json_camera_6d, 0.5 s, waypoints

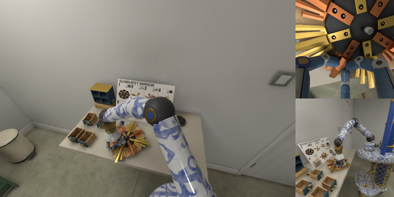R -197 288 748, 1 80 60, 50 52 -69, 10, tips 0 -20 132, 7 6 130, -8 6 130. Base. Camera 717, 0 -78 -63
{"arm": {"position": [-0.197, 0.288, 0.748], "rotation": [0.865, -0.311, 0.395, 0.502, 0.518, -0.693], "gripper": 0.010, "thumb": [0.000, -0.020, 0.132], "index": [0.007, 0.006, 0.130], "middle": [-0.008, 0.006, 0.130]}, "base": [0.000, 0.000, 0.000]}

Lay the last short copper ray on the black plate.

{"arm": {"position": [-0.187, 0.264, 0.729], "rotation": [0.898, -0.271, 0.346, 0.440, 0.537, -0.720], "gripper": 0.027, "thumb": [0.000, -0.030, 0.132], "index": [0.020, 0.013, 0.131], "middle": [-0.020, 0.012, 0.131]}, "base": [0.000, 0.000, 0.001]}
